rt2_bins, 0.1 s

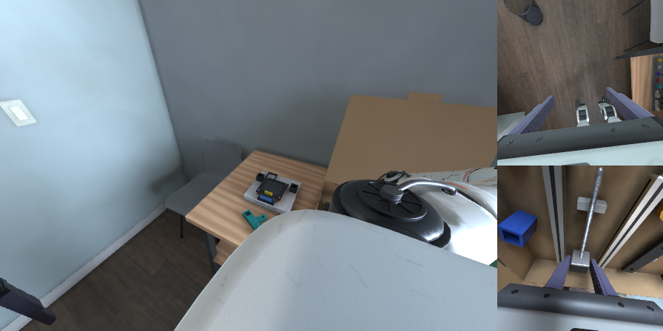R 46 -665 34, 58 1 -82, -2 100 0, 47. L 479 94 192, 0 0 -100, 0 -100 0, 128. Base. Head -60 34. Camera 114 -77 589, 41 -72 -57, -87 -50 0

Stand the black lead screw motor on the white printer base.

0 128 128 128 128 128 128 162 128 128 128 128 128 128 0 128 128 128 128 128
